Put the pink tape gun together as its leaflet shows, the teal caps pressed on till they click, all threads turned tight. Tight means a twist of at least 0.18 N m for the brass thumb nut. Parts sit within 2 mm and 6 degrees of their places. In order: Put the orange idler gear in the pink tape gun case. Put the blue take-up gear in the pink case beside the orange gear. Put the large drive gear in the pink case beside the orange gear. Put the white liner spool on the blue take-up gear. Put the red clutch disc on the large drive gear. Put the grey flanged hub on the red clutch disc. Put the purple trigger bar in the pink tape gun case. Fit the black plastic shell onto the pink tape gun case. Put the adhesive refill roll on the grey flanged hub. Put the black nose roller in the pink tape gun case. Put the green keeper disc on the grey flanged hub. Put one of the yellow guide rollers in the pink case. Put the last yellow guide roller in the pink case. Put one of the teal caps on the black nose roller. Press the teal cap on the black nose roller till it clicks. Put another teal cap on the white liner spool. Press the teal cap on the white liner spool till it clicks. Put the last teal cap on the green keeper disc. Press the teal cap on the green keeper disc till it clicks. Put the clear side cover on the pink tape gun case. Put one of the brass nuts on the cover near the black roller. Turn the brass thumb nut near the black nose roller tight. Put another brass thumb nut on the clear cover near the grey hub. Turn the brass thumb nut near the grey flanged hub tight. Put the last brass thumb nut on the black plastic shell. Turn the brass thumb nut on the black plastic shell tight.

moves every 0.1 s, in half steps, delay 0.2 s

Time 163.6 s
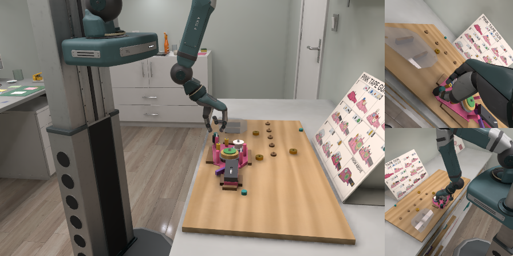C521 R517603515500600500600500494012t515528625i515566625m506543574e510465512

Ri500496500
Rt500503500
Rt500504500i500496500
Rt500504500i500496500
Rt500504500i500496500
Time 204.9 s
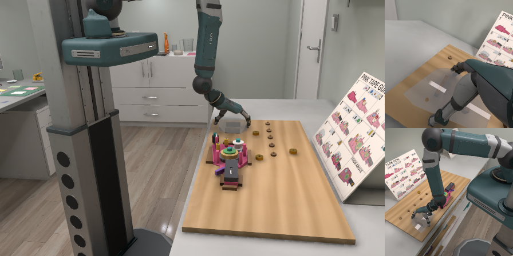C521 R537615559504594534599500488096t515478617i521613620m504608625e510479542

R501500502488486499500t500514504i499488504m500491502
R502500504480476496500
R500500504474466492500t499513503i499487504
R500502504472462491500
R499502503469460490500t496511503i500485505m500490501
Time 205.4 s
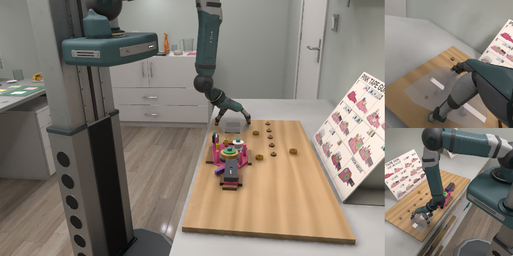C521 R538615559502597525600497501096t518482620i521614620m504607625e509478543

R497502504469460490500t494510502
R496504502469458490500
R495504503469458490500t493511502i500484505m501490501
R495504503469458490500
R495504503471460490500
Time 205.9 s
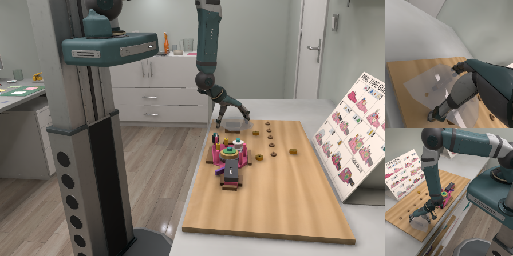C521 R538615559507600499592494538096t518482620i521614619m504607625e508476545

R496504502473462491500
R496498500477470493500t495510502i501485505
R496486500487480495500
R496466497498498501500
R503444496511518508500t497509502i500484505
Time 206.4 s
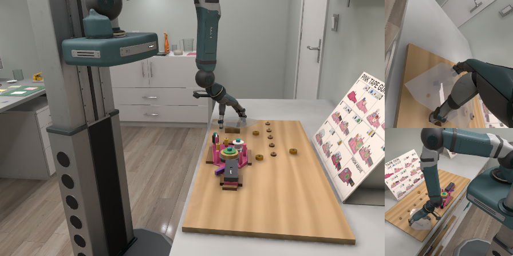C521 R537614560517597480576500565096t515482620i521614619m505607625e507475547

R503432488519534513500
R500428478522540514500
R496442453519540511500
R490466423510534506500t500509502i499484505
R485488403504530503500
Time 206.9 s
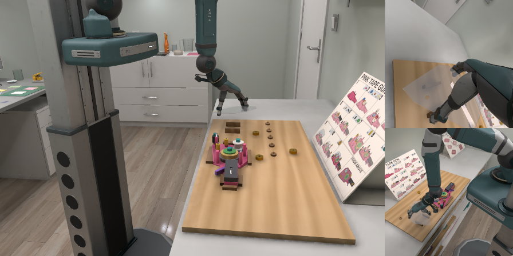C521 R537599557506599490588499547096t514482620i522613620m505606625e503460543

R486498396501528502500
R484502392498526501500
R484500392498526501500
R482500391500528500500
R483500391500530500500
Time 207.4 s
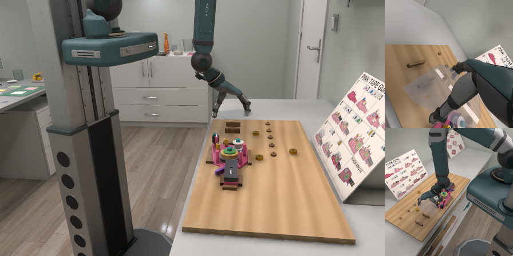C521 R533596532501600493598501522096t515481619i522612620m505605625e505455528

R483502391498530501500
R484502392498528501500
R485508408497524499500
R488518433499518498500
R494520459500512500500t500509502i499484505m499492502
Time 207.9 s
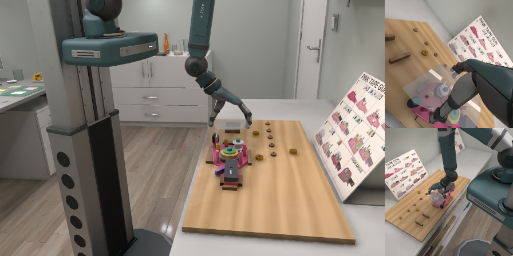C521 R529597505499600493600501495096t515481619i522612620m505605625e505456507

R497512479
hold
hold
hold
hold
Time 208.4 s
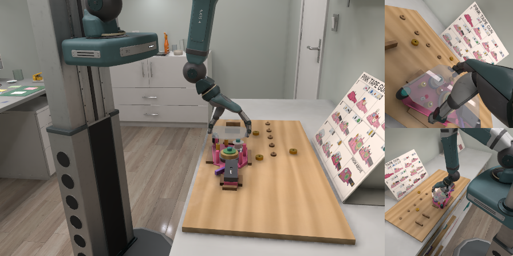C521 R527600498499600493599501488096t516481619i521612620m504605625e506459500

R502506499499498503500
R502514499498496505500
R502516499498496505500
R502514499497496504500
R502512499499498503500
R500512500t497510502i500483505
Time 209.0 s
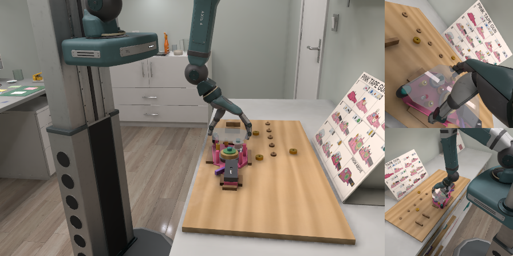C521 R528602497496600492599503490096t516481619i521612620m504605625e506461500

R500514500
R500514500
R500508500
hold
hold
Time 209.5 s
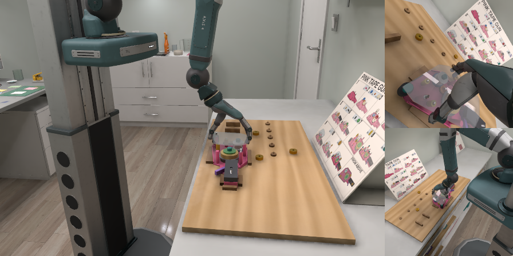C521 R528606497495600492599504491096t516481619i521612620m504605626e508464499

R499504498
R499508498500502500500
R499510498
R499512498
hold
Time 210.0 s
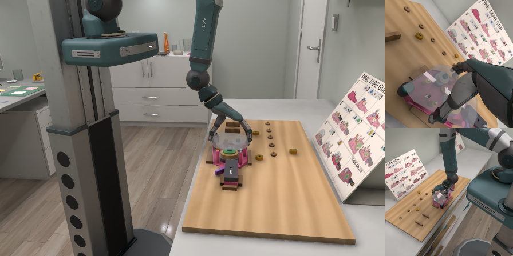C521 R528607497495600492599504490096t516481619i521612620m504605626e508465499

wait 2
R499502498t498507502i500487504m500493501
Rt500502501i500496502m500498501
Rt500499499i500501499m500501499
Rt498497498i500503498m500503498
Rt500496497i500505496m500505497
Rt501495497i500506496m500512493
Rt499497497
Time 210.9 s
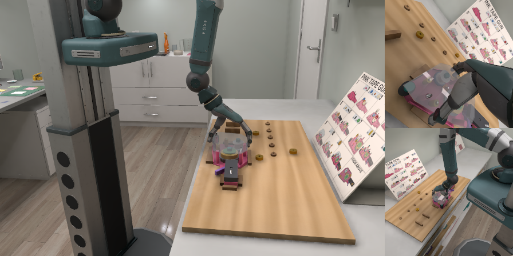C521 R528609497495600492599504490096t515478618i521614619m504607625e509467499

Rt500500499i500500501m500507496
R500498500t500501501m500502499
R500490500
R500478500t500501501
R500472500
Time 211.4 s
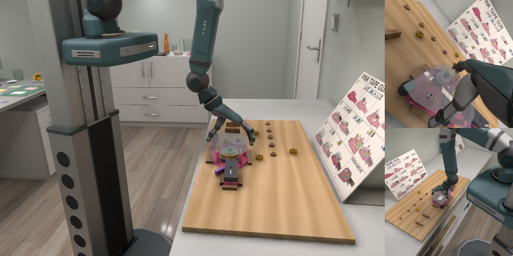C521 R528609497495600492599504490096t515475615i521619616m504619618e509467499

R501472502
R510470513502498499500
R520468528502494499500
R536470547502490499500
R546476560504488498500
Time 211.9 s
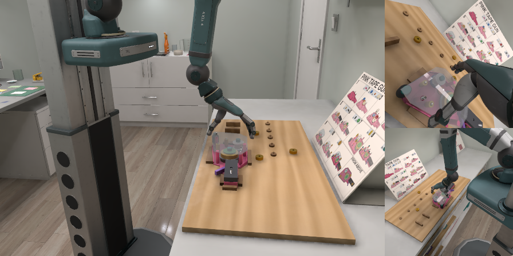C521 R529602498495600492599504491096t515476616i521618617m504619618e506460500

R541492554504490498500
R527506538502492499500
R512508521502496499500
R504502509
hold
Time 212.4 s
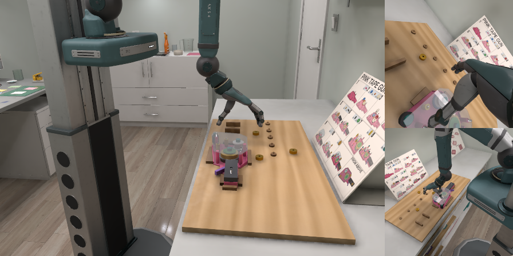C521 R538598510497600494600503500096t515476616i521618617m504619618e506456510

hold
hold
Rt500501501i500499501m500499500
Rt500504503i501495504m501496502
Rt502508505i502491506m502492505
Rt503510506i502490506m502490506
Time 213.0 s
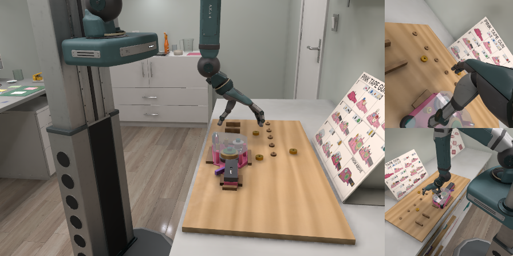C521 R538598511497600494600503500096t515476617i521617618m504618618e506457511

Rt500509505i502492504m502491505
hold
hold
Rt499501500
R504502503t499505501i500494501m500494500
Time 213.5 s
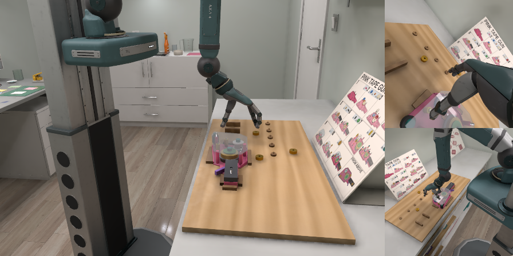C521 R538598511497600494600503500096t516487623i524606624m507607625e506457511

R516506519502496499500t500516501i500487501m500488500
R530512539502492499500t500516501m500488500
R546518560504490498500t500513500m500488500
R558520574505488497500t500511500i500493499m500488500
R561522582505488497500t500513500i500490500m500488500
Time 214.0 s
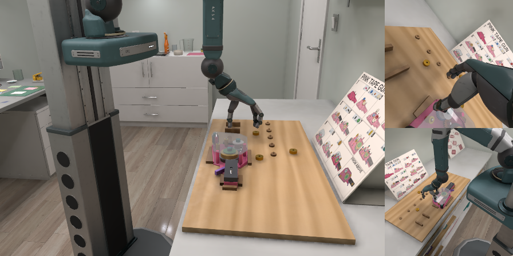C521 R543600517498600495600502504076t516503624i524592626m507595625e507458513

R559522578505490497500t500514500i500489500m500488500
R544526561505494497500t500511500i500489500m500488500
R529526542504496498500t500508500i500489500m500489500
R515518522t500501500i500495500m500495500
Rt500502500i500494500m500496500
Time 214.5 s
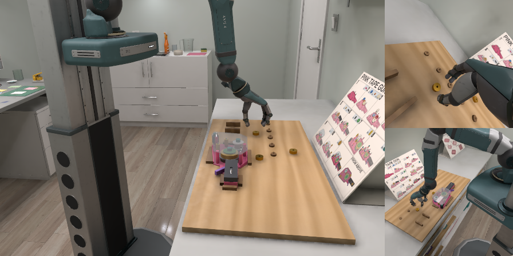C521 R557607535500600499599501512043t515520624i524578626m507577625e510467525

Rt500503499i500497499
Rt500502500i500497500
R497502499t500506499i500496499m500497499
R497514499t500502500i500499500m500498500
R499524498t500499500m500501500
